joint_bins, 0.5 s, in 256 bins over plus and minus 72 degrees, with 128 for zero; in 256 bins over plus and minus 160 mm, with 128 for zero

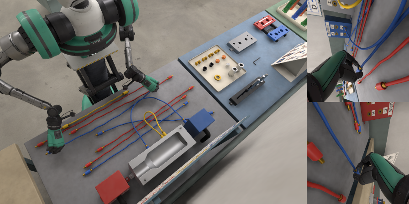R joints -36 61 -4 125 -14 -67 40, 325 -438 44, 1 -67 -74, 100 2 -1, 4, tips 15 34 124, 15 61 125, 6 44 68, -10 40 60, -21 40 54. L joints -18 12 -26 124 -49 -87 17, 317 241 49, -10 66 -74, -99 -12 3, 5, tips 15 -33 125, 16 -61 126, 7 -44 67, -9 -40 60, -21 -40 54. Torso joints 334. Base. Camera 752 -238 1068, -31 35 -89, 60 79 10

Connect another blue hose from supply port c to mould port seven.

138 143 129 135 152 129 107 0 128 128 128 128 128 128 128 128 126 128 129 126 128 129 125 130 129 134 145 145 106 93 0 128 122 125 129 134 125 128 127 126 127 127 127 128 127 127 127 128 128 128
